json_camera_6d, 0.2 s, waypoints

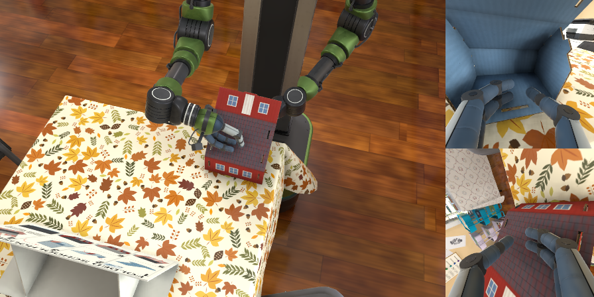R 34 -13 1236, 66 48 57, -69 11 71, 18, tips 0 -19 145, 12 18 146, -12 16 146. L 50 1 1365, -52 80 -29, -84 -44 31, 19, tips 0 19 145, 12 -18 146, -12 -17 146. Base. Camera 1113, 3 -60 -80
{"right": {"position": [0.034, -0.013, 1.236], "rotation": [-0.281, 0.869, -0.408, -0.693, 0.110, 0.712], "gripper": 0.018, "thumb": [0.000, -0.019, 0.145], "index": [0.012, 0.018, 0.146], "middle": [-0.012, 0.016, 0.146]}, "left": {"position": [0.050, 0.001, 1.365], "rotation": [-0.120, -0.405, -0.906, -0.845, -0.438, 0.307], "gripper": 0.019, "thumb": [0.000, 0.019, 0.145], "index": [0.012, -0.018, 0.146], "middle": [-0.012, -0.017, 0.146]}, "base": [0.000, 0.000, 0.000]}

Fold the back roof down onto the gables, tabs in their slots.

{"right": {"position": [0.039, -0.026, 1.229], "rotation": [-0.282, 0.881, -0.380, -0.707, 0.077, 0.703], "gripper": 0.022, "thumb": [0.000, -0.019, 0.145], "index": [0.012, 0.018, 0.146], "middle": [-0.012, 0.023, 0.148]}, "left": {"position": [0.051, 0.005, 1.371], "rotation": [-0.120, -0.388, -0.914, -0.844, -0.445, 0.300], "gripper": 0.022, "thumb": [0.000, 0.019, 0.145], "index": [0.012, -0.018, 0.146], "middle": [-0.012, -0.023, 0.148]}, "base": [0.000, 0.000, 0.000]}
